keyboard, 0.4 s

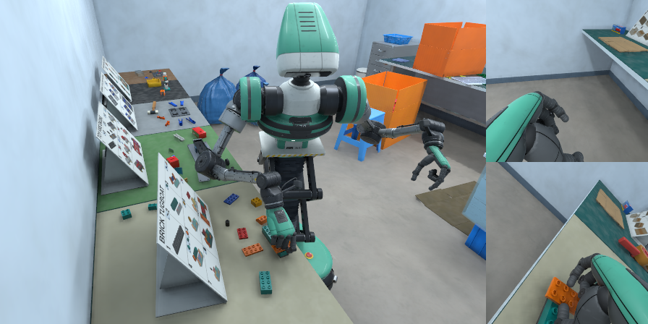R 128 723 675, -5 100 -3, 40 -1 -92, 16, tips 17 25 107, 18 66 109, 7 45 63, -10 42 56, -22 42 51. L 639 601 863, -55 79 -29, -46 0 89, 33, tips 15 -14 124, 15 -79 125, 7 -44 74, -10 -41 66, -21 -39 59. Base. Camera 754, 0 51 86, 100 0 0

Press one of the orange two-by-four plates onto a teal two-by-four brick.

R> d1 f5 w1 x15
